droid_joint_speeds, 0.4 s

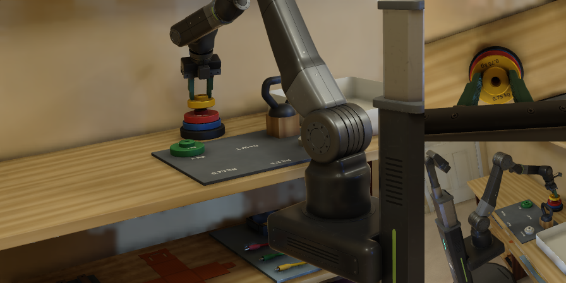R joints 1 39 71 -10 51 -152, 692 -109 885, 32 -15 -93, -41 -91 0, 42. Torso joints 310. Camera -949 1133 1296, 76 -59 -26, -63 -78 -7

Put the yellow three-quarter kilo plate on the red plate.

[0.00, 0.07, 0.04, -0.02, -0.11, 0.03, 0.72, 0.000]
